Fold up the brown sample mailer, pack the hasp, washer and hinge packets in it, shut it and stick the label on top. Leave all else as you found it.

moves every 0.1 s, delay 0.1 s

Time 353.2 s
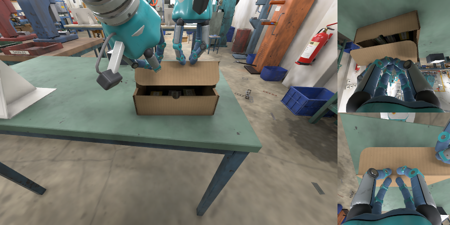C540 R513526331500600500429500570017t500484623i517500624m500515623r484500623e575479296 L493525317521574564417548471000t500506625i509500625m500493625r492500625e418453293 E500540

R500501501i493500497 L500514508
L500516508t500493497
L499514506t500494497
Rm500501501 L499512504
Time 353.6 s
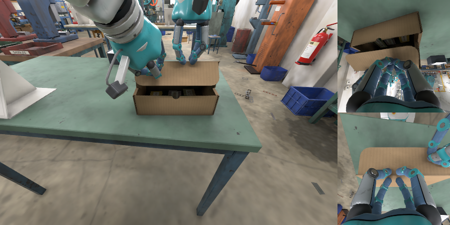C540 R513526331500600499429500570018t500484623i516500623m500515623r484500623e575479296 L493532320521574564417548471000t500506624i508500625m500494625r492500625e418458294 E500540

R500501501 L500510503
R500502500m500502501 L500509501
R501502499 L500508501
L500507502m500508496
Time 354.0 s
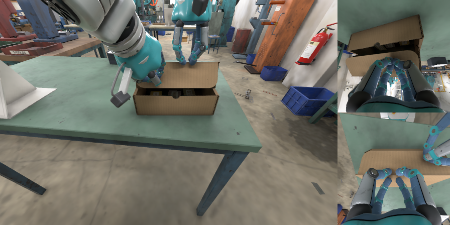C540 R513526331500600499429500570018t500484623i514500622m500516623r484500623e575480296 L493536321521574564417548472000t500506624i508500625m500494625r492500625e418461295 E500540

L499506503
R500500499i497500499 L499505504t500495497r508500496
R500501499 L500504505
L500504505
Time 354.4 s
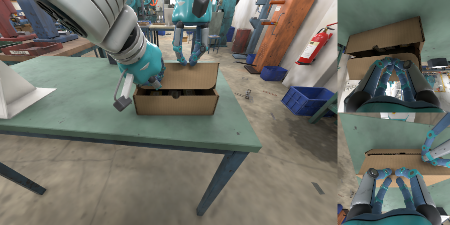C540 R513527331500600500429500570019t500484623i513500622m500517623r484500623e576480296 L493538323521574564417548471000t500506624i508500625m500494625r493500624e418463295 E500540

Ri499500500 L500503505
Li493500496
Ri501500500 Lt500495497
Rm500500501 Lr507500496
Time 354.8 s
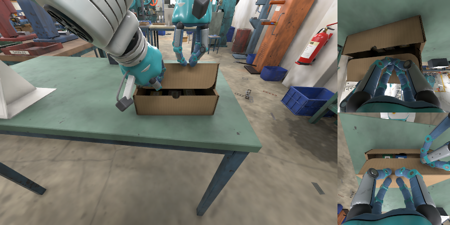C540 R513527331500600500429500570019t500484623i514500622m500517624r484500623e576480296 L493539324521574564417548472000t500506624i508500624m500494625r493500624e418464295 E500540

hold
R500500499i502500501m500499500 L500500501m500507495
R500503498i502500501 L500502500
R500506496 L500505499t500496497
R500507495 L500506499m500507496e504503501
R500508495 L500505499r506500496
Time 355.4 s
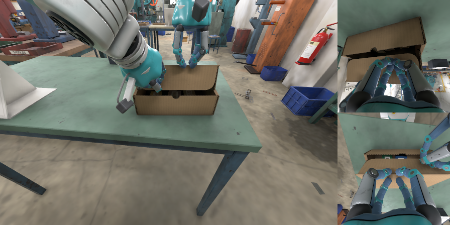C540 R513529330500600500429500570018t500484623i515500623m500516623r484500623e576481296 L493541323521574563417548471000t500506623i508500624m500494624r493500624e419465295 E500540

R500508496 L500504499
R500509496 L500504499r506500497
R500510495m500501500 L500503498
R500509495 L500502497m500506496r505500497
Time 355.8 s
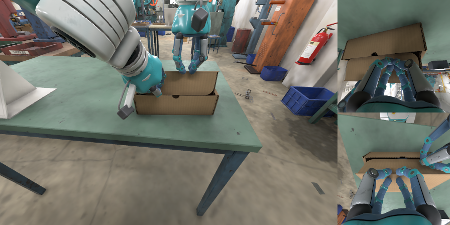C540 R513532329500600500429500570018t500484623i515500623m500516623r484500623e577483295 L493544323521574563417548471000t500506623i508500624m500494624r493500623e419467295 E500540

R500506497 L500501498
hold
Lt500497497
Lm500506497
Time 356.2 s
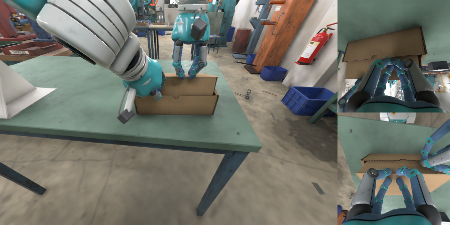C540 R513534328500600500429500570018t500484623i515500623m500516623r484500623e577484295 L493545322521574564417548471000t500507622i508500624m500493623r493500623e419468295 E500540

Lt500497498
L501497494i494500496
R500501499 L501497489
R500504498 L498497488
R500507497r500500501 L492497491i494500497r505500497
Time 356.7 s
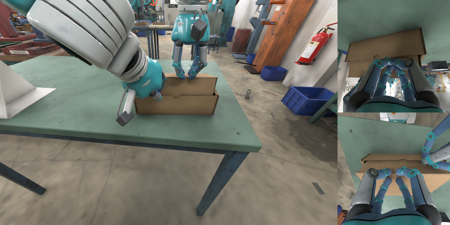C540 R513535328500600500429500570018t500484623i515500623m500516623r484500623e577485295 L493544319521574564417548471000t500507623i508500623m500494623r492500623e419468295 E500540

R500509497m500501501 L478494493
R500509498e500505499 L465492495e468487492
R498505505t500504498i494500497m500495498r504500498e496501500 L458489497
R497502513501500500500t500508496i489500494m500490495r509500495 L458488500500501501500i495500497m500505497r505500498
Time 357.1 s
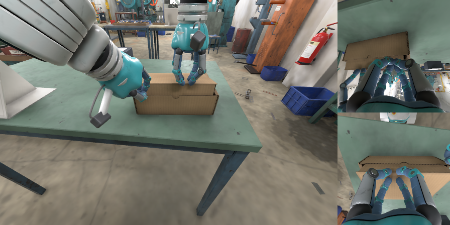C540 R513539328500600499429501570018t500485623i517500624m500516623r485500623e576486295 L479541317521574564417548471000t500507622i508500623m500494623r492500623e407463292 E500540

R496500518t500509496i486500493m500488494r511500494 L469489504499502502500t500506500i503500499m500496499r496500500
R497500517t500505498i490500496m500494497r506500497 L481491506498504502500t500521502i519500501m500479502r480500502
R499500510t500501500i495500498m500499500r501500500 L489491507496507504500t500529500i529500500m500468500r469500500
R500501503t500494503i506500504m500507504r493500504 L490491508494510507500t500527500i527500500
